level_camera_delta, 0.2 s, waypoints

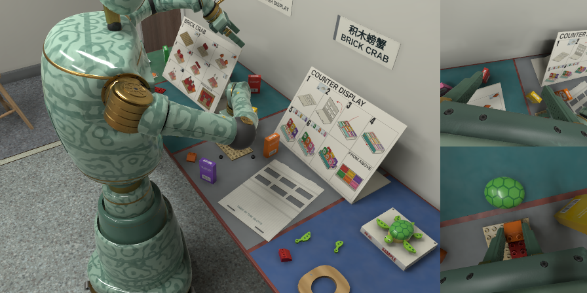R 35 919 1143, -12 97 20, 85 0 52, 30. L 66 624 1349, 70 71 9, 12 0 -99, 108. Base. Camera 956, 0 66 75, 100 0 0

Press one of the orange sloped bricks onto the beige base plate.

R500506500500500500470 L500500500 B500500500
